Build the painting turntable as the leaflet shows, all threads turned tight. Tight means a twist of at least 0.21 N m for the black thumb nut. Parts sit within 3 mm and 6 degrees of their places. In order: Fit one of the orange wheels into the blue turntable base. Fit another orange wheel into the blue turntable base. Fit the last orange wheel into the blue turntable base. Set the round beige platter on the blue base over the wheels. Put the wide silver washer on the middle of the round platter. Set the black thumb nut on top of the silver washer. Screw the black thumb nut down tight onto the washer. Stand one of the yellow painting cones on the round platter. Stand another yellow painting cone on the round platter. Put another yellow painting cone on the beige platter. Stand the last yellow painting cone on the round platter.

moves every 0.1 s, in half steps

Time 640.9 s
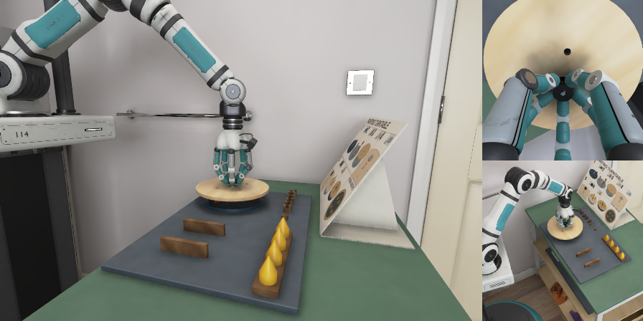C511 R494551438500600500408500539024t500480647i518493648m512516648r488517648l481494647e417422434

R497498501500574500500t500500499i499501499r500499499l504502500
R497500501500594500500t500503499i495502498m497497499r502496498l502501499
R496500500500602500500t500507497i489504495m493491496r506490495l506502496
R497498498500606500500t500511495i484507491m490487493r509487493l511503493
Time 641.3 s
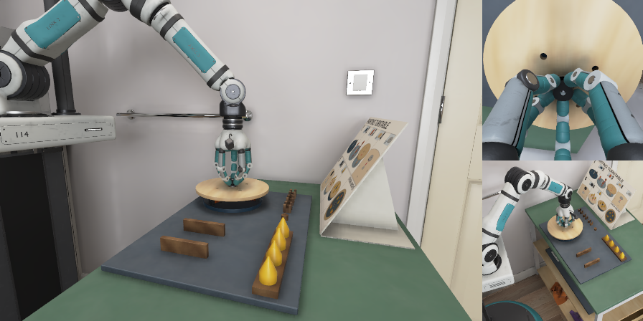C511 R494551438500600500454500589022t500481647i517492648m512515647r489516647l482495647e417422434

R498498499500606500500t500513493i482509489m489486491r511486491l515504491
R498498499500606500500m490486491
R497498501500606500500i483509490
R497496501500606500500l514503492
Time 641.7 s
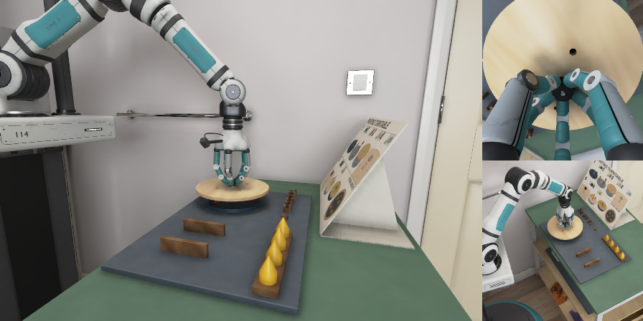C511 R494551438500600500531500595021t500482647i517492647m511515647r489516647l483495646e417422434

R497496501501606498500
R499496502501606498500
R499496502500606500500
R500496500500606500500i484510490l515502492
